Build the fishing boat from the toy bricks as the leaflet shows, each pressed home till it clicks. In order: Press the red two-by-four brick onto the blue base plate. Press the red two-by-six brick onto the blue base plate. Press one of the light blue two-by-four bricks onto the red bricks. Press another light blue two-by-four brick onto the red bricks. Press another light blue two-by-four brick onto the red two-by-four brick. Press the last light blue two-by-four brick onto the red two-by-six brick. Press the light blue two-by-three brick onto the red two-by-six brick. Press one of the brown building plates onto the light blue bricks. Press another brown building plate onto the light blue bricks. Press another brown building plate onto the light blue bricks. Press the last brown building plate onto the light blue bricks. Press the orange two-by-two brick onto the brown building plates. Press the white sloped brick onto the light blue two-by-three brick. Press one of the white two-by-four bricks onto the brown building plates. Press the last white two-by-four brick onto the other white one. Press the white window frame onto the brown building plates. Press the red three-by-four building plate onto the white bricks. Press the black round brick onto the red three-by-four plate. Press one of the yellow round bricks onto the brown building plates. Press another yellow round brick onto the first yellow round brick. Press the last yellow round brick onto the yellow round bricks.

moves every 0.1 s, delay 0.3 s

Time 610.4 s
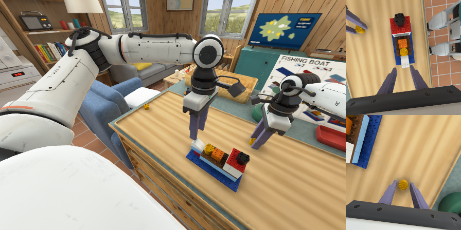C541 R590604327500600500542500591046e596530252 L523582324504600497439500421046e448518338

L467506538
L467506538501500501500e473505493
L466506537
L466506537501500501500
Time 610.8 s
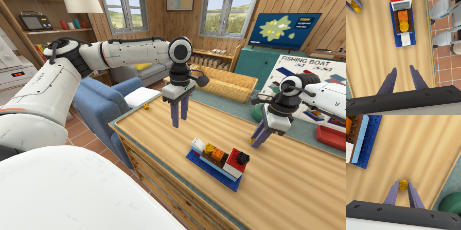C541 R590604327500600500542500591031e596531252 L508585341503600497438500421046e433523336

L466507538501500502500
L467506538
L467506537501501501500
L466506537e489502495
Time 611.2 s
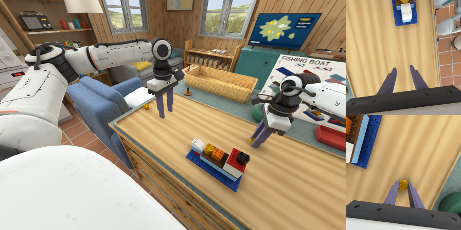C541 R590604327500600500542500591031e596530252 L493587357502600498438500421046e422526333

L466506538502500501500
L468505537
L471505533
L474505529
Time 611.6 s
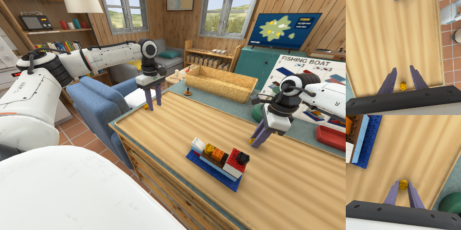C541 R590604327500600500542500591031e596531252 L477590374501600498437499422046e416529331

L482503521
L490502513501500501500
L495501506
hold
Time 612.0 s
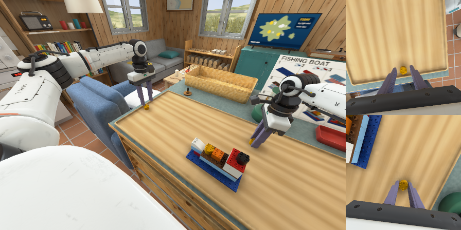C541 R590604327500600500542500591031e596531252 L465592388501600499438500422046e416530331

hold
hold
R499493500
R496485499500499500500
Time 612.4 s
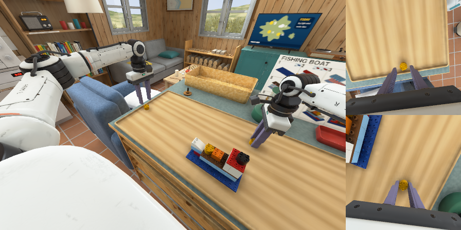C541 R590604327500600500542500591031e596531252 L463593390500600500437500422046e416531332

R485478496500495500500
R473475492500491500500
R464475489500489500500
R459477487499488501500
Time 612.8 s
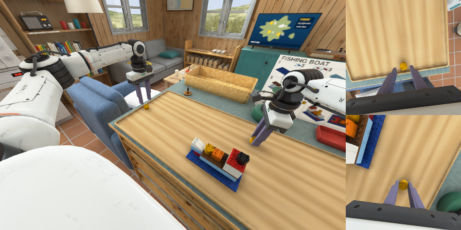C541 R588599327500600500540500591031e596529252 L463593390500600500437500422046e416531331

R457478487499487501500
R457479487499487500500
R457480487499487500500e489484503
R456480487500487501500
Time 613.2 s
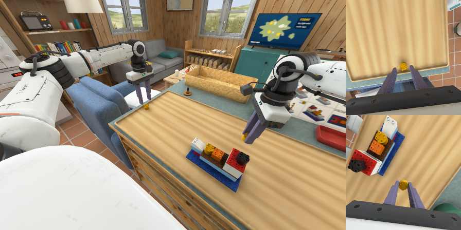C541 R572589322500600500524500597031e597522251 L463593390500600500437500422046e416531332

R455482487500487501500
R457484487499487500500
R460491489499488500500
R467500490500491501500
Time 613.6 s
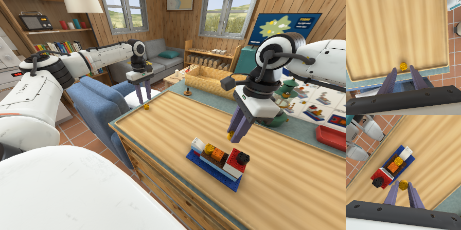C541 R552579316500600501504499600031e593515251 L463593390500600500437500422046e416530331

R479509494500495501500
R491515497
R497515499
R499510500
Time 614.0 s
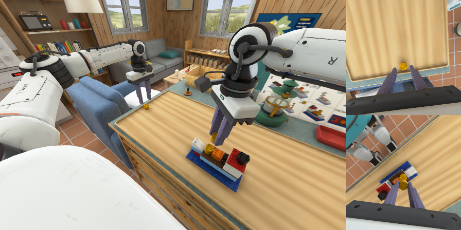C541 R537577311500600500488500599031e587512254 L463593390500600500437500422046e416530331

R500505500
hold
hold
hold
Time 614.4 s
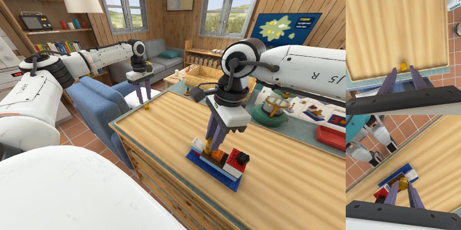C541 R535582311500600500487500599031e586515256 L463593390500600500437500422046e416530331

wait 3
R500504500 L500508500
R500507500 L499516500
R500507500 L499520500500499500500e498502499
R500505499 L499521500
L500516500
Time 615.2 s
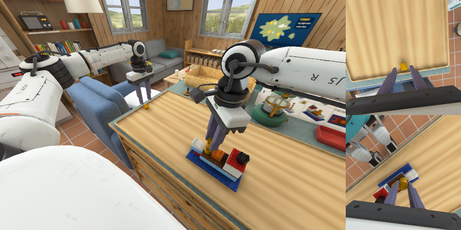C541 R535583311500600500487500599031e586515256 L463594390500600500437500422046e416531332

R501501500 L500511500500500500469
L500505500
R501501501
L500500500
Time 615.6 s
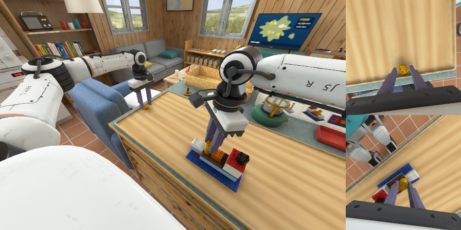C541 R535586310500600500487500599031e587516256 L463603390500600500438500421046e416533331

R500502500
R500507500
R500513500
R500513500
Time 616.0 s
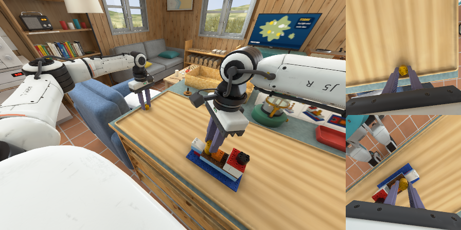C541 R535586311500600500487500599031e587516256 L463604390500600500438500421030e416533331

R500510500
R500506500
R500502500
R500501500
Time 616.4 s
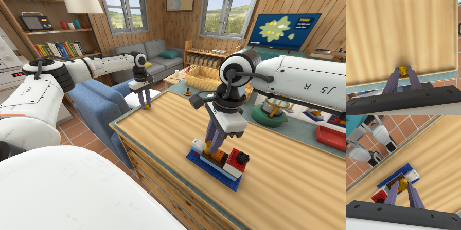C541 R535587311500600500487500599031e587517256 L463604390500600500438500421030e416533332

hold
hold
R500500500500500500511
hold
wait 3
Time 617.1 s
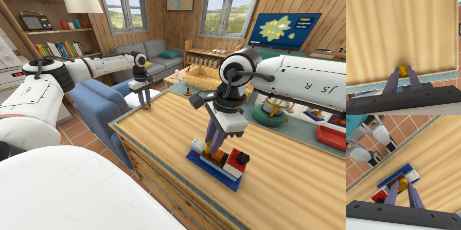C541 R535586310500600500487500599031e587517256 L463604390500600500438500421030e416533331

hold
R500495500 L501496499
R500486500 L502489498
R504477496500500500518 L509483491500501500500
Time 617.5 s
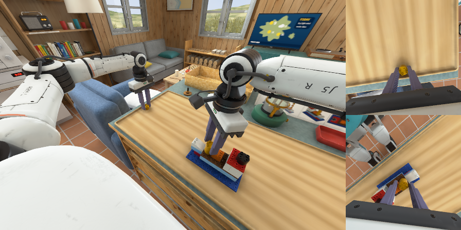C541 R535586310500600500487500599042e587517256 L463604390500600500438500421030e416533331

R513472489 L519481479500503500500
R524474481 L528482469500505500500
R534483472 L532484464500505500500
R540492467e536494465 L534486462499505500500e505492502
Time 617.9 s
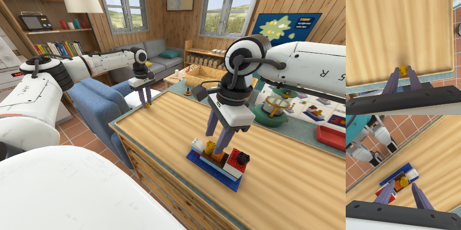C541 R537579309500600500487500599060e587514255 L466598387500600500437500422030e416532331

R541498465 L535488461499506500500e508492503
R542501465 L535488461499506500500e513491505
R542502465 L535488462499505500500
R542502465 L535488462499506499500
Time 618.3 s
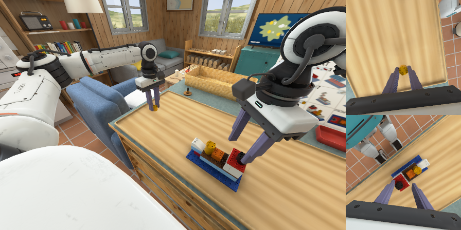C541 R552572297500600501487499599060e600510243 L480592371500600501431500427030e416530331

R542503465 L534489461499506499500
R542503465 L534489461499505500500
R542502466e516508453 L535488462499506500500e528488507
R542502466e512508452 L535488462499506500500e530486506
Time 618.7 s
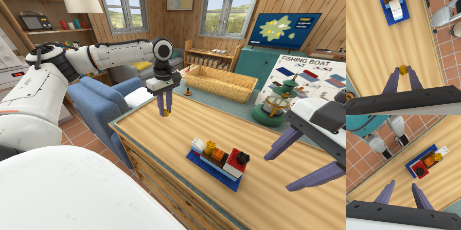C541 R571573281500600501487499599060e615512224 L496586354500600501425500434030e422526334

R542502465e509511452 L534488462500505500500e533486504
R542502465 L535489462500505499500
R542502465 L535488462499506499500
R540502467 L534489462499506500500
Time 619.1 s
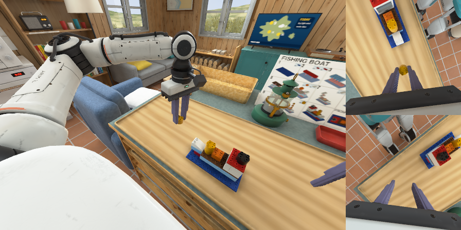C541 R589574266499600501487499599060e623517202 L511581337499600500420500441030e435521337

R537502470 L534491463500505500500e540487496
R530502476 L529495467500504499500e534488494
R519502484 L522500475499504499500
R510502492 L514504485
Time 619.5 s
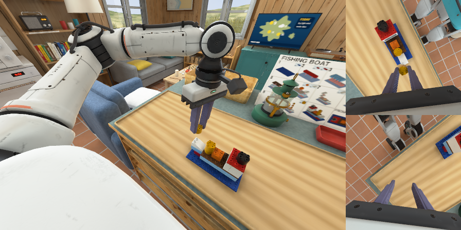C541 R608575251499600500487499599060e624524181 L527576320499600500415500448030e452516337

L506508494
L501507499
L500503500
R500499500 L500501500
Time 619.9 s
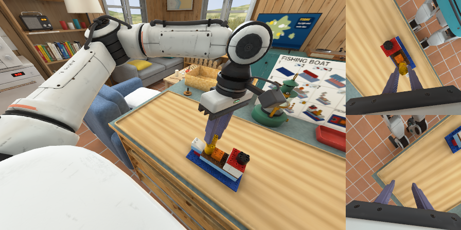C541 R615576245500600500487500599060e623527173 L535576310500600500413500452030e464513335

hold
hold
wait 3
L500503500
L500507501
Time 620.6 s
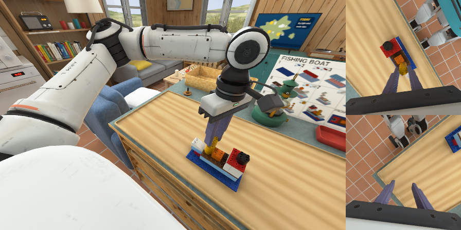C541 R615576245500600500487500599060e623527173 L535578310500600500413500451030e464514335

L500507501
L500505501501501500500
L500502500
L500501498500500500500
L501500499
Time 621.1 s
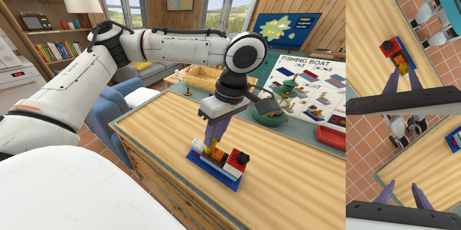C541 R615576245500600500487500599060e623527173 L535580311500600500413500451030e464515336

hold
hold
L500502500
L500507500
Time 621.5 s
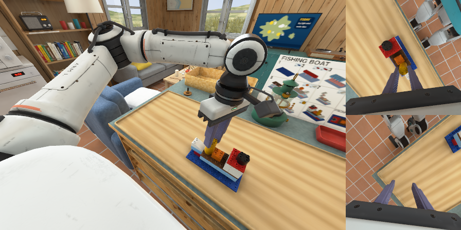C541 R615576245500600500487500599060e623527173 L535580310500600500412500452030e464515336

L500513500
L500513500
L500510500
L499506500
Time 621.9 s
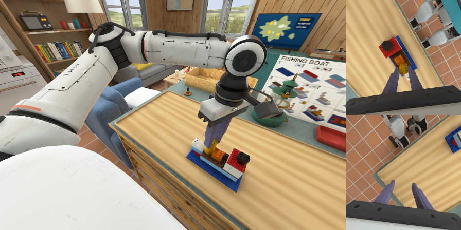C541 R615576245500600500487500599060e623527173 L536581311500600500412501452030e465516336

L499502500
L499501500
hold
hold
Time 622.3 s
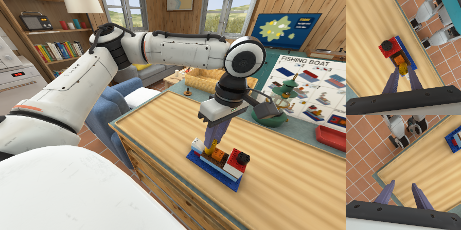C541 R615576245500600500487500599060e623527173 L535581311500600500412501452030e464516336

hold
L500501500500500501512
hold
L500501500500500500500
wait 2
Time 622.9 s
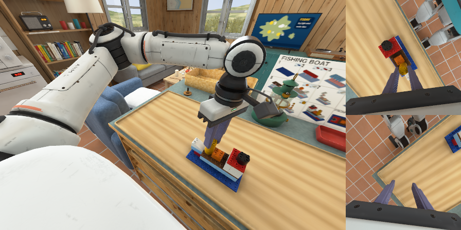C541 R615575245500600500487500599060e623527173 L535581311500600500412500452030e465516336

hold
L500498500
L500492500
L498485501500500500518
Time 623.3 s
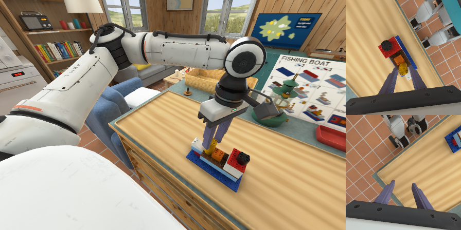C541 R615576245500600500487500599060e623527173 L535582310500600500412500452042e465516336

L490482506e488491499
L480483512e476492501
L468487517e464498503
L459490521e456504503
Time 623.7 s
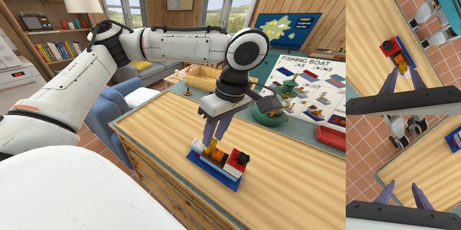C541 R615576245500600500487500599060e623527173 L534577311500600500412500452043e464515336

L456492523e454505500
L456492523
L460493521
L466494518
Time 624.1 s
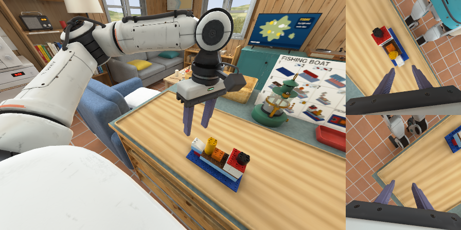C541 R615576245500600500487500599060e623527173 L519572319501600500412501452060e449514336

L476496513
L486497508
L494499504
hold
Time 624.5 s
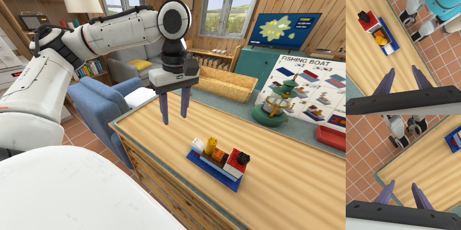C541 R615576245500600500487500599060e623527173 L503569328501600500412501452060e431517334

hold
L500500500
hold
hold
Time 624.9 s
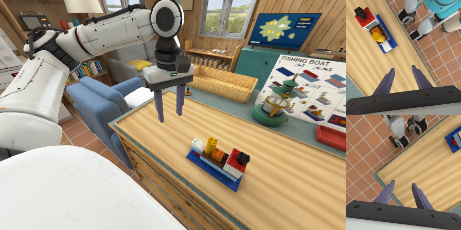C541 R615576245500600500487500599060e623527173 L500568329500600500412500452060e427518334

hold
hold
hold
hold
